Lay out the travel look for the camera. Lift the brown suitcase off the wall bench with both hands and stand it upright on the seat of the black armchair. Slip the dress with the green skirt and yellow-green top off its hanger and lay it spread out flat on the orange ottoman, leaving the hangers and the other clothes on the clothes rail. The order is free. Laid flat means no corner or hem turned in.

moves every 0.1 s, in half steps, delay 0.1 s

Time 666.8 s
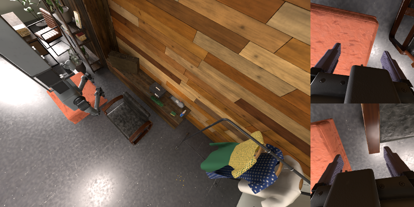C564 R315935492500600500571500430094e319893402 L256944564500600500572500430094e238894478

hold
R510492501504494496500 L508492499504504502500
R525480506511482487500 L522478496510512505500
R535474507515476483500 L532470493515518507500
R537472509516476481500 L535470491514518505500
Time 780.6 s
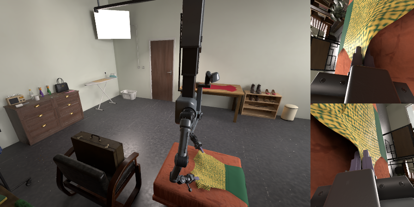C521 R601801503586537535546413480007e546703464 L641802593532536413455587519007e639707670

B450501500
B444500500
B439500500
B436500500
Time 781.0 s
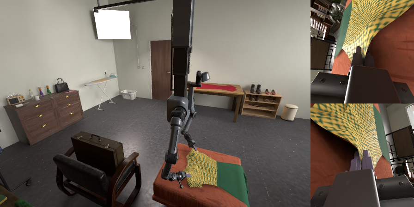C521 R581802513586537535546413480007e526703473 L620802602532537413455587520007e619707679

B434501499
B433501499
B434500500
B437500500
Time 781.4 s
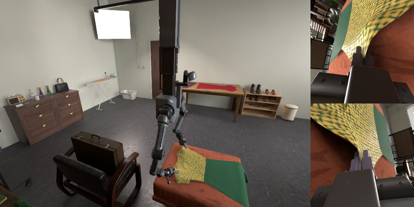C521 R553802525586537535546413480007e499703485 L593802614532537413455587520007e593707691

B440501500
B445501500
B452500500
B459500500
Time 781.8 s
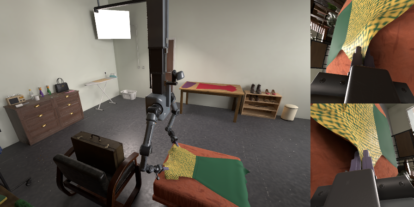C521 R528802536586537535546413480007e474703496 L567802626532537413454587520007e568707702

B467500500
B476500500
B486500500
R502500499
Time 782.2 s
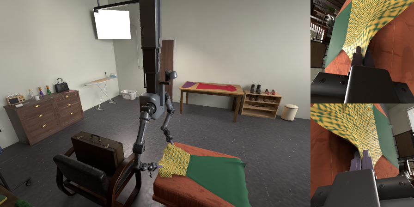C521 R514802542586538535546413480007e460703502 L553802632532537413454587520007e554707708

hold
hold
hold
hold
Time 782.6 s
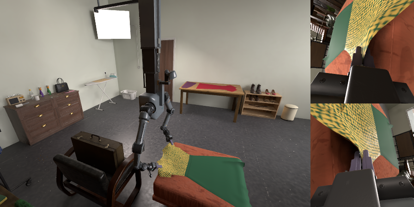C521 R514802542586537535546413480007e459703502 L553802632532537413454587520007e553707708

L498500501
hold
hold
hold
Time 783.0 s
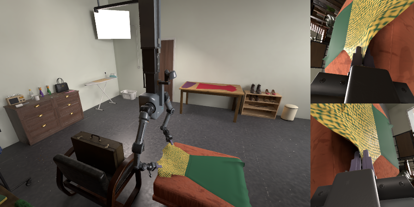C521 R513802542586537535546413480007e459703502 L553802632532537413454587520007e553707708

hold
hold
R490510499 L494512507
R482522499 L487522515
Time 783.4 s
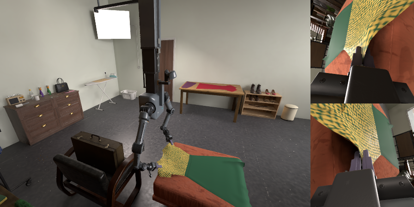C521 R513802542586537535546413480007e459703502 L553802632532537413454587520007e553707708

R475526499 L483526518
R475526501 L482528520
R477526500 L483526518
R480526499 L485524517
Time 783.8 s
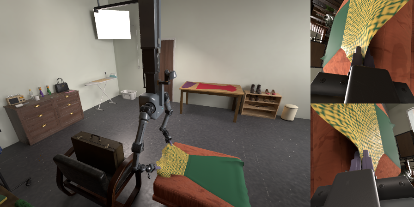C521 R509807542586537535546413480007e457708509 L550807635531537412454587520007e547711706

R486516498 L490514512
hold
R498500499 L499500502
hold
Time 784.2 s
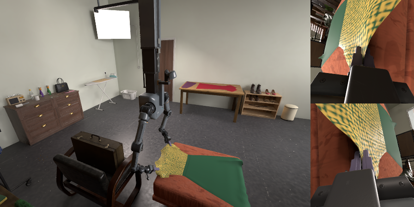C521 R506811542586537535546413480007e455711515 L548811637532537413454587520007e542713704

hold
hold
hold
hold
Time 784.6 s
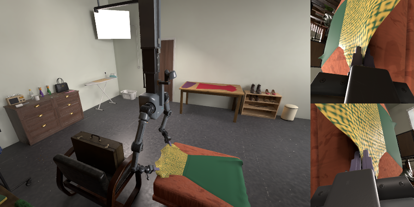C521 R506811542586537535546413480007e455711515 L549811637532537413454587520007e542713704

L498500501
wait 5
R498502499502500501528 L498500501500500500528
hold
hold
hold
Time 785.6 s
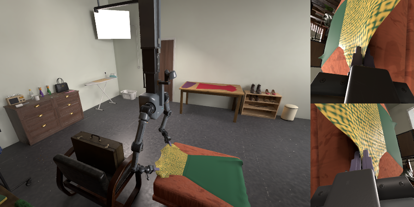C521 R506811542586537535546414479007e455711515 L548811637532537413454587520007e542713704

L499500502
hold
hold
R485490494 L495490517
